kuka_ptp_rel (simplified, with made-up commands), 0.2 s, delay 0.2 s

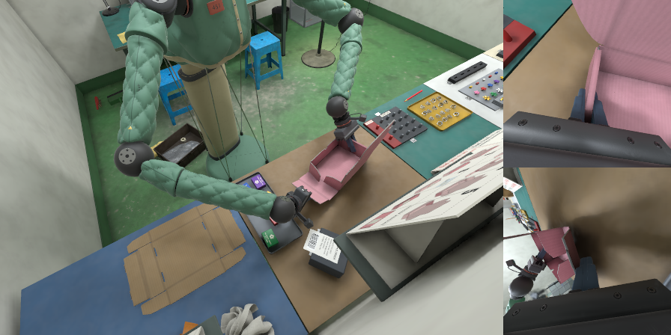R joints 45 50 -66 83 115 -55 10, 791 -257 50, 4 77 -64, -3 -64 -77, 0. L joints 54 36 -86 101 19 -64 78, 799 83 35, 63 -6 -78, -4 -100 4, 9. Torso joints 838. Base. Camera 990 -685 905, -45 37 -81, 73 68 -9

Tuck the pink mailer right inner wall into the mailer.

R: PTP_REL {A1 1.32, A2 0.61, A3 -0.65, A4 2.83, A5 -3.58, A6 1.92, A7 2.67}
R: GRIP(41.2)
L: PTP_REL {A1 0.01, A2 -0.36, A3 -0.06, A4 -0.14, A5 -0.32, A6 -1.00, A7 0.13}
L: GRIP(0.3)
